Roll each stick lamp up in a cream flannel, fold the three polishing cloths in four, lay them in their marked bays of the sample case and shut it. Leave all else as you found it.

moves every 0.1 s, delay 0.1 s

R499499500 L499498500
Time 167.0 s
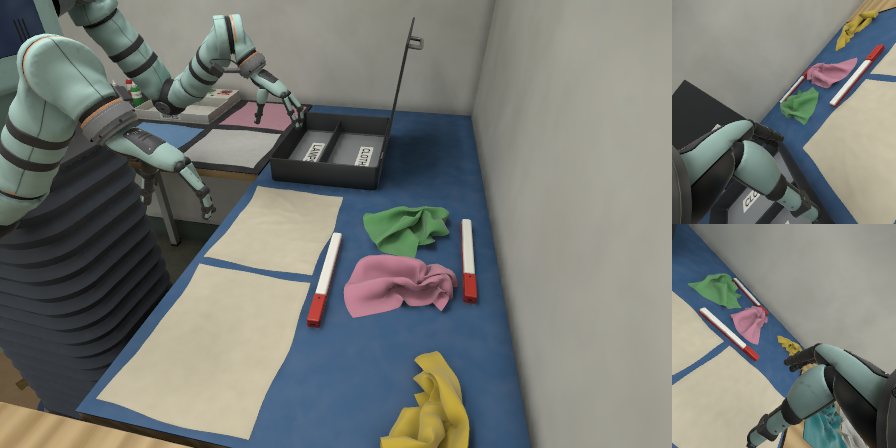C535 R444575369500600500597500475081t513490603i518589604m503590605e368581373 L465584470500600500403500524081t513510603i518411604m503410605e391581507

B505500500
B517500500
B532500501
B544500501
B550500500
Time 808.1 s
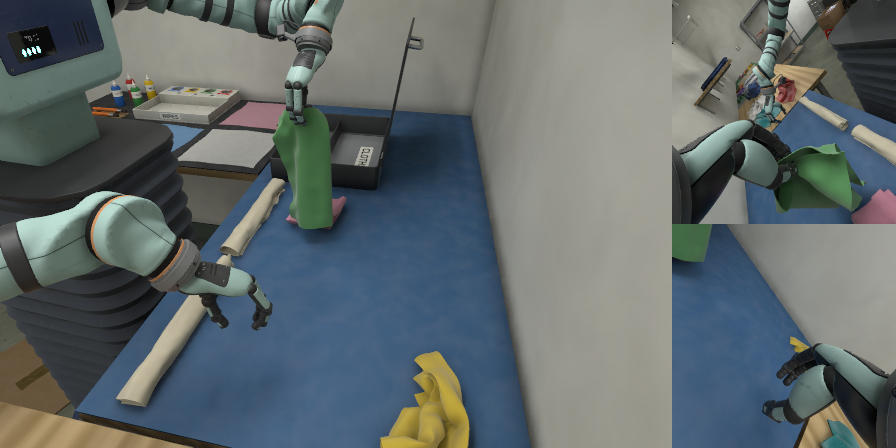C535 R467607345504600501599496510032t512517604i518562605m503562605e381556301 L483565426500600500525500597000t514465603i518454604m504452604e459535511

hold
hold
hold
hold
hold
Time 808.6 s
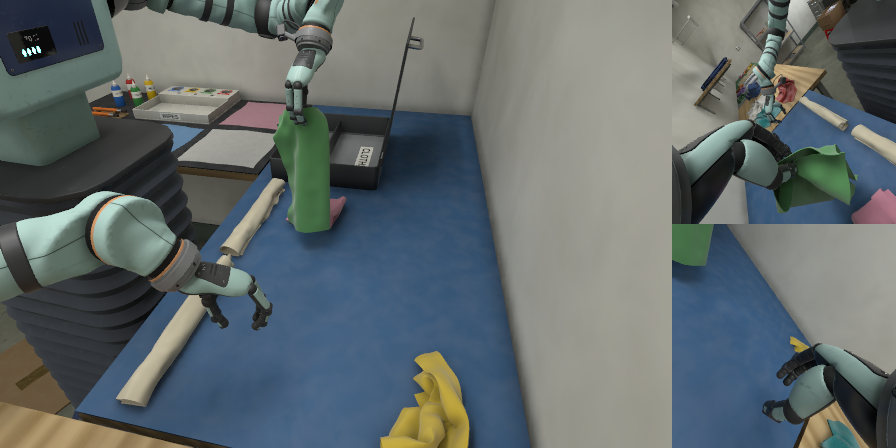C535 R467607345504600501599496510032t512517604i518562605m503562605e381556301 L483565426500600500525500597000t514465603i518454604m504452604e459535511

hold
hold
hold
hold
hold
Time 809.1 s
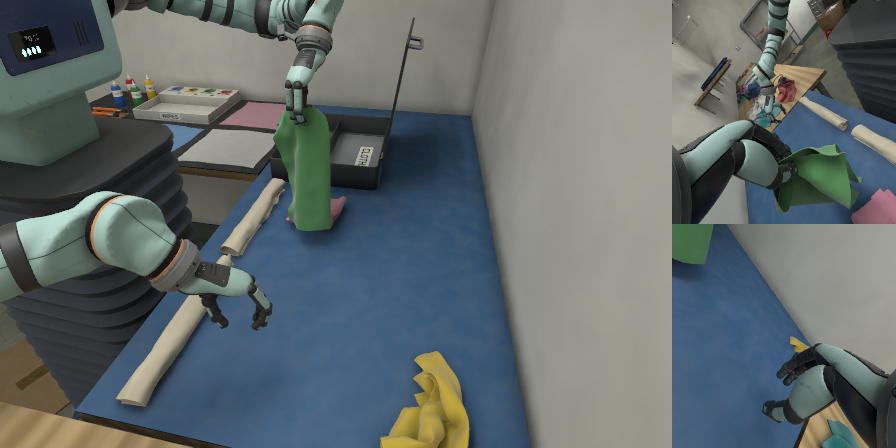C535 R467607345504600501599496510032t512517604i518562605m503562605e381556301 L483565426500600500525500597000t514465603i518454604m504452604e459535511

hold
hold
hold
hold
hold
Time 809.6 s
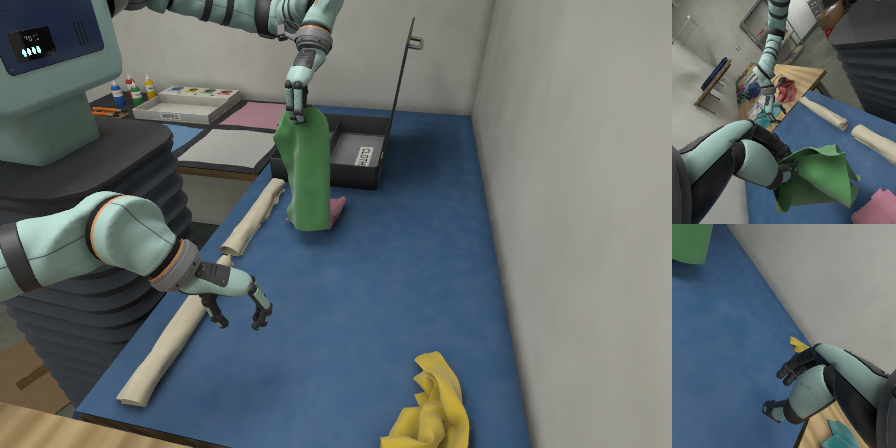C535 R467607345504600501599496510032t512517604i518562605m503562605e381556301 L483565426500600500525500597000t514465603i518454604m504452604e459535511

hold
hold
hold
hold
hold
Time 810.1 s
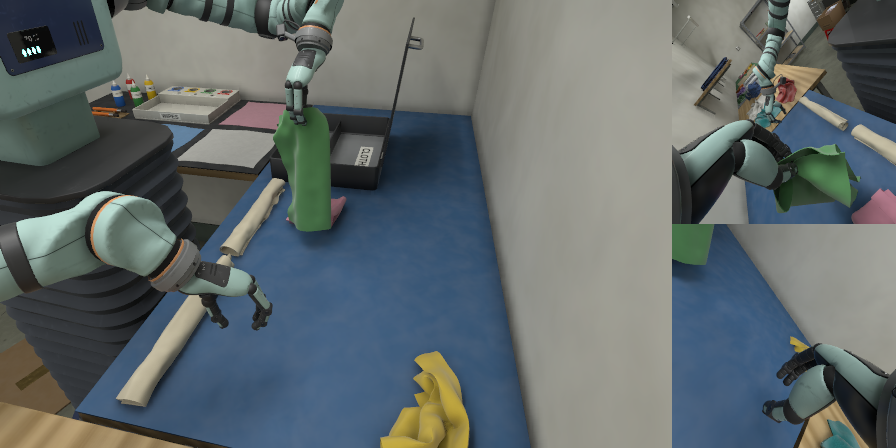C535 R467607345504600501599496510032t512517604i518562605m503562605e381556301 L483565426500600500525500597000t514465603i518454604m504452604e459535511

hold
hold
hold
hold
hold
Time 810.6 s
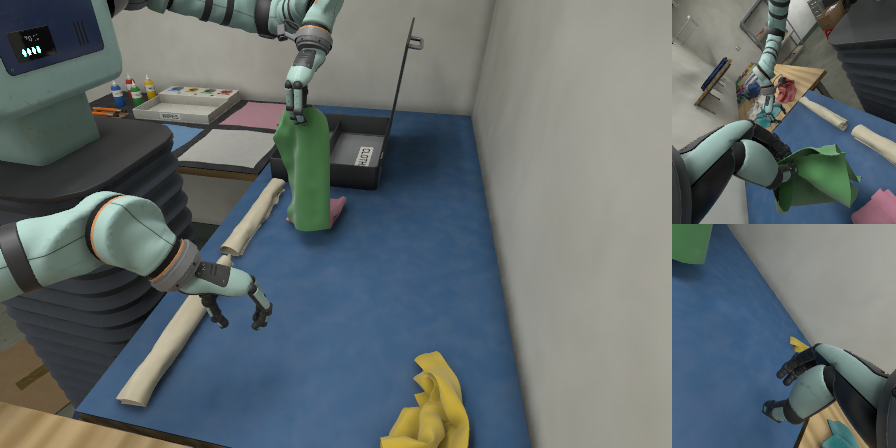C535 R467607345504600501599496510032t512517604i518562605m503562605e381556301 L483565426500600500525500597000t514465603i518454604m504452604e459535511

hold
hold
R500498497 L499502498
R501496494500501500500 L498504496
R501495492500502500500 L498506495
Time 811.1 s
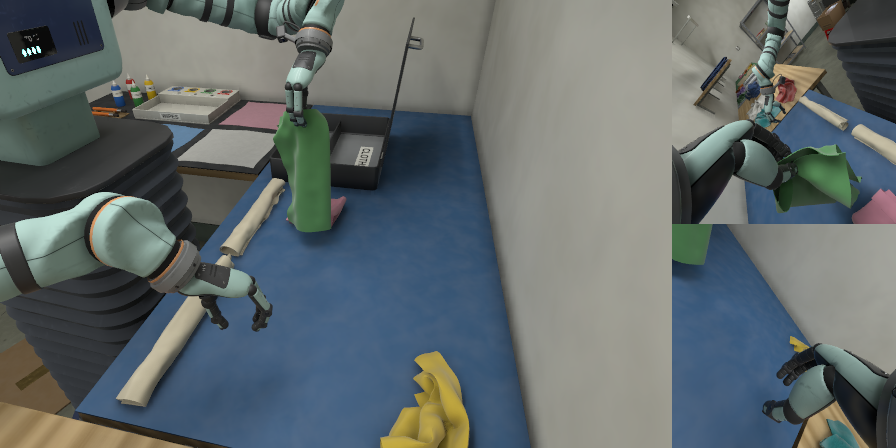C535 R467607344503600501599496510032t512517604i518562605m503562605e381555301 L483566426500600500525500597000t514465603i518454604m504452604e459536511

R501495490500503500500 L498507494
R502495488500503500500 L497508493500500500500
R502494487500503500500 L497509492
R502494487500503500500 L497510492
R502494487500504500500 L496510491500500500500
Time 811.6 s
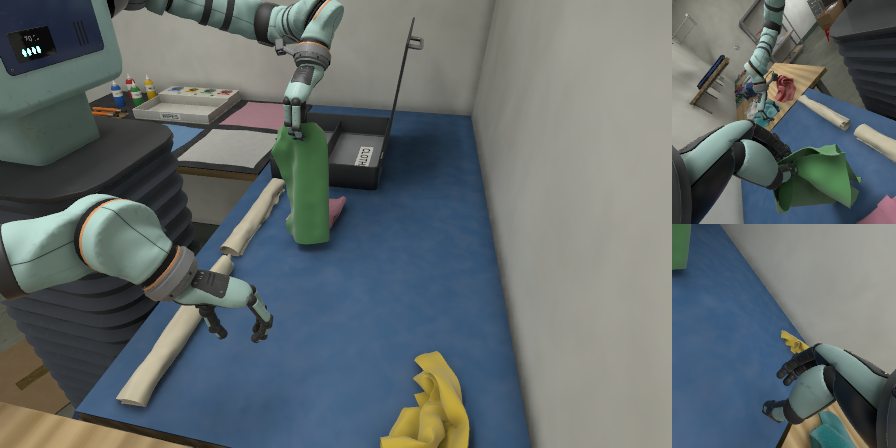C535 R468605337503600501600497504032t512517604i518562605m503562605e380553299 L483571422500600500525500597000t514465603i518454604m504452604e459539508

R502494486500504500500 L496510490
R502494486500503500500 L496510489
R502494487499503500500 L495511488
R502494488499503500500 L496512487
R503495490500503500500 L496512486
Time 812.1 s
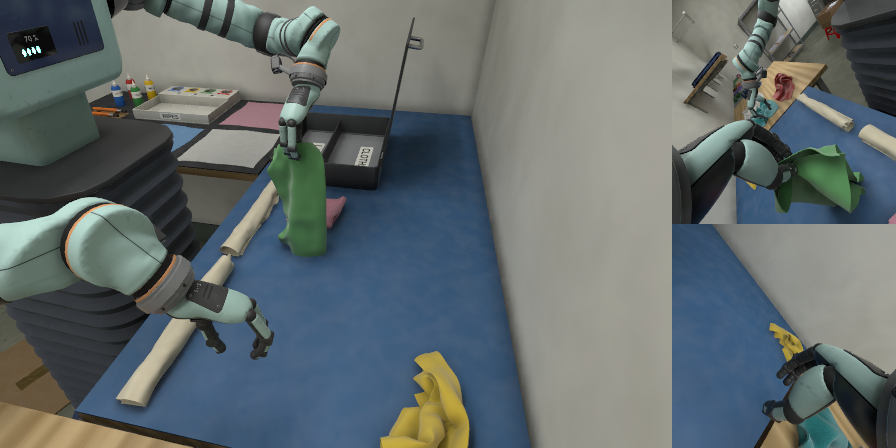C535 R470602330503600500600497498032t512517604i518562605m503562605e380550297 L481578415500600500525500597000t514465603i518454604m504452604e459543503

R503496491500503500500 L495513486
R503496493500503500500 L495513487
R503496495 L495513486
R504497497500502500500 L495513486
R504497497 L495514486
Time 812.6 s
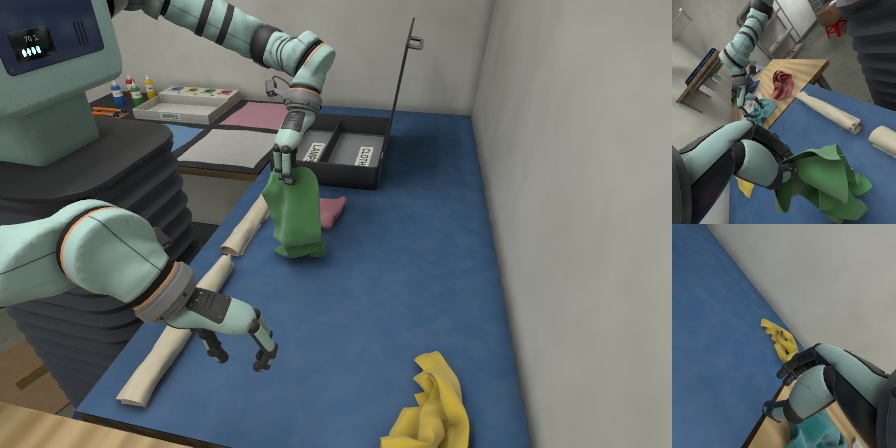C535 R472601325503600500600497493032t512517604i518562605m503562605e380549296 L479586407500600500525500597000t514465603i518454604m504452604e459548496

R503497498499501499500 L495514485
R503498498499502499500 L495515484
R503498498 L494515484
R503498498500501500500 L494515484
R504498499500501499500 L495515485
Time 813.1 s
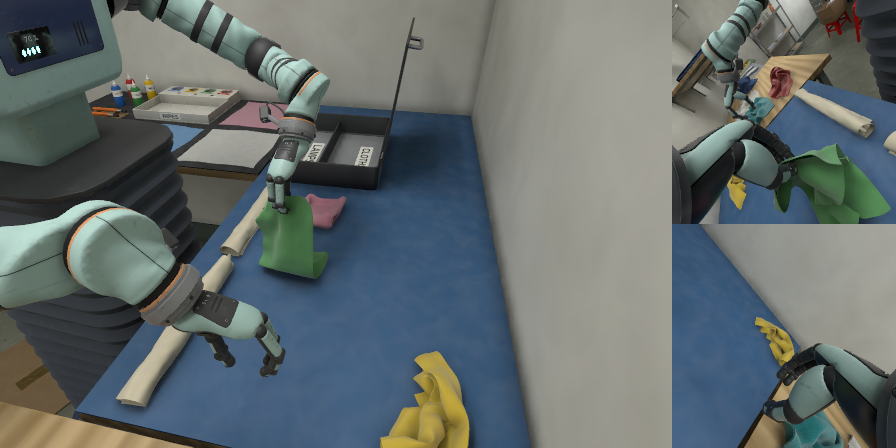C535 R475600323503600500599497490032t512517604i518562605m503562605e382549297 L477595398500600500525500597000t514465603i518454604m504452604e458554488

R504497499500501499500 L495514485
R504497499 L495513485
R503498499500501500500 L495512485
R503498499500502499500 L495511486
R503497499 L495510486
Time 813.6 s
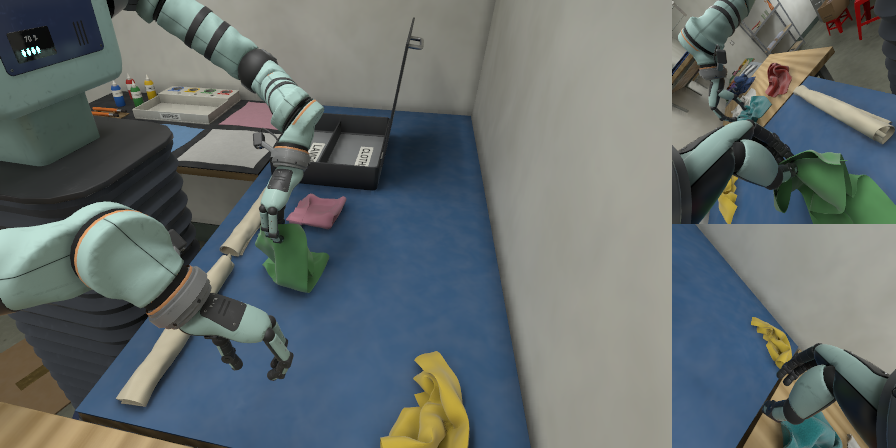C535 R477600322504600500599496488032t512517604i518562605m503562605e383549297 L474604389500600500525500597000t514465603i518454604m504452604e456558479

R503498499499501499500 L495510486
R503498499 L495510485
R503498500500501500500 L495509485
R503498500500501499500 L495509486
R502498500 L496509487
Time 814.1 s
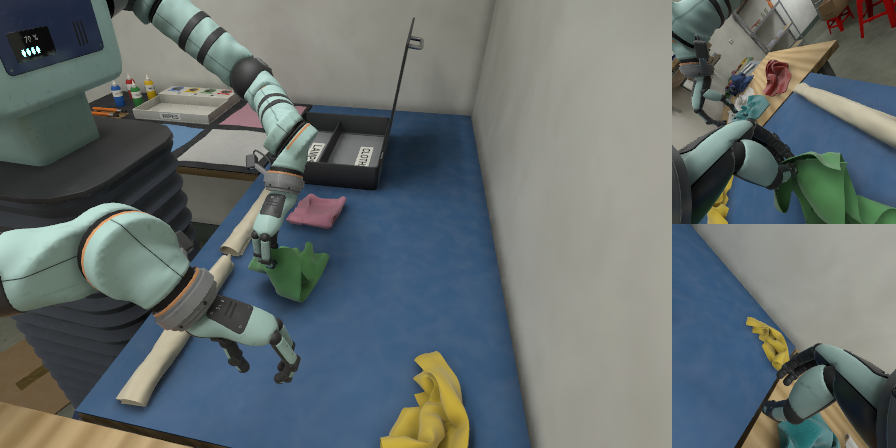C535 R479600321505600500599495486032t512517604i518562605m503562605e385550298 L472610380500600500525500597000t514465603i518454604m504452604e454560470

R502497500500501500500 L496508488
R502497500500501500500 L495507489
R502498500 L496506490
R502498500500501499500 L497505492
L497503493
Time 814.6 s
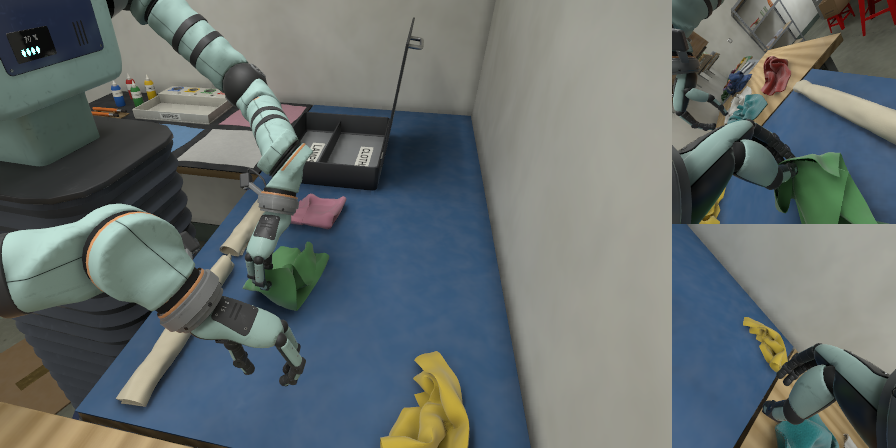C535 R481600320506600500599494485032t512517604i518562605m503562605e386550298 L470615373500600500525500597000t514465603i518454604m504452604e451561462

hold
L499499500
hold
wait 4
R500497501
hold
